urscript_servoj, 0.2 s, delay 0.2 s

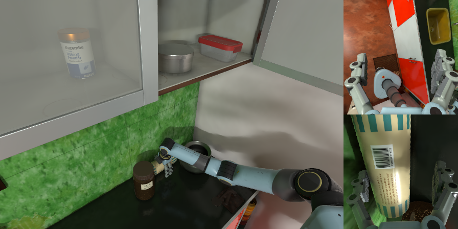R joints 41 36 53 18 -85 -66, 553 -615 40, 15 -22 -97, -69 68 -26, 102. L joints 40 128 97 128 -87 -138, 310 504 638, 59 -1 -80, 48 -80 36, 104. Torso joints 482. Camera 462 150 952, 5 -82 -57, -100 -8 3
servoj([0.7080, 0.6221, 0.9334, 0.3203, -1.4863, -1.1487]) # right
rq_move(4) # right
servoj([0.6919, 2.2342, 1.6918, 2.2399, -1.5255, -2.4011]) # left
rq_move(0) # left
set_torso([0.482])

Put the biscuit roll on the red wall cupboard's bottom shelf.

servoj([0.7008, 0.6158, 0.9167, 0.3169, -1.4600, -1.1487]) # right
servoj([0.6905, 2.2356, 1.6916, 2.2411, -1.5245, -2.4014]) # left
